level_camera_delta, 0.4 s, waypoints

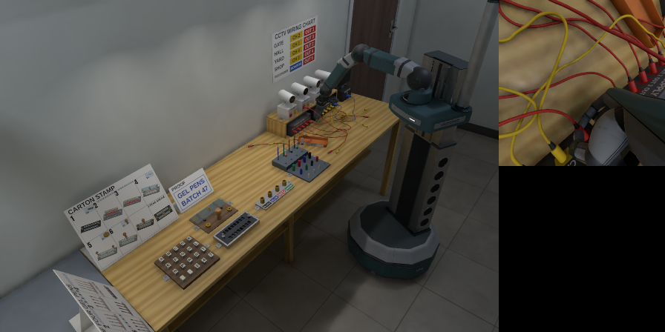R 391 1215 2171, 15 70 70, -55 65 -53, 1, tips 18 33 107, 19 54 111, 6 45 63. Base. Camera 1243, -4 59 81, 100 6 0

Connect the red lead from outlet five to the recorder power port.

R500500500500500500504t500496501i500503500m500500500 B500500500
